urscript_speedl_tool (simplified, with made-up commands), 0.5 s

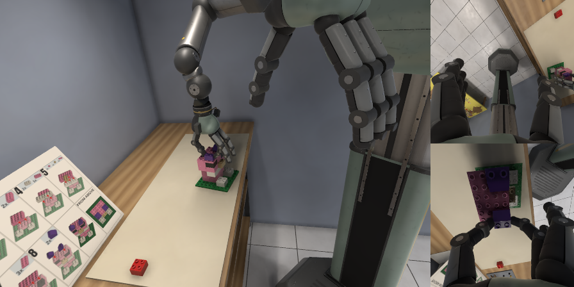R -66 415 722, 1 100 0, 91 -1 -41, 24, tips 0 -22 143, 23 78 145, 0 20 146, -23 79 145. L 91 103 263, 0 100 0, -61 0 79, 126, tips 0 76 145, 23 -74 147, 0 -74 147, -23 -74 147. Base. Camera 555, -5 46 88, 99 11 0

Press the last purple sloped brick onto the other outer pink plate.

right: speedl(in_tool([-0.001, 0.002, 0.019, 0.00, 0.00, 0.00]), a=5)
right: rq_move(236)
right: set_thumb([0.000, 0.000, 0.000])
right: set_index([0.000, 0.000, 0.000])
right: set_middle([0.000, 0.000, 0.000])
right: set_ring([0.000, 0.000, 0.000])
left: speedl(in_tool([0.000, 0.000, 0.000, 0.00, 0.00, 0.00]), a=5)
left: rq_move(0)
left: set_thumb([0.000, 0.000, 0.000])
left: set_index([0.000, 0.000, 0.000])
left: set_middle([0.000, 0.000, 0.000])
left: set_ring([0.000, 0.000, 0.000])
set_base([0.000, 0.000, 0.000])
